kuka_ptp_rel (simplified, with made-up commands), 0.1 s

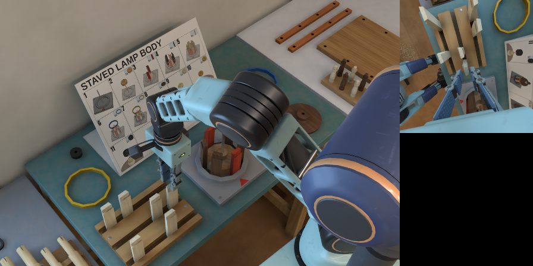R joints -54 31 -44 118 32 42 76, 430 131 946, 0 0 -100, 100 8 0, 24. Torso joints 394. Base. Camera -162 518 2028, 48 -39 -78, -62 -78 1

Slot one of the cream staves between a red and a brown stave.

PTP_REL {A1 0.48, A2 0.68, A3 0.65, A4 0.00, A5 0.67, A6 -0.61, A7 -0.44}
